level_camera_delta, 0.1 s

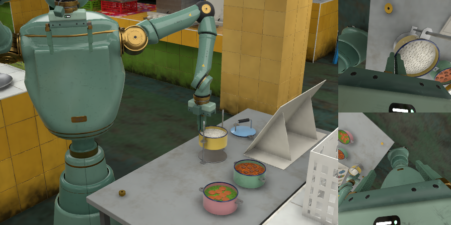R -316 333 1299, 0 100 0, -98 0 -19, 110. L 128 765 1605, 1 100 -1, 79 -1 -61, 5. Base. Camera 1661, -1 40 92, 100 1 0

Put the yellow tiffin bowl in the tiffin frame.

R499500500 L500529500499500499495 B500500500
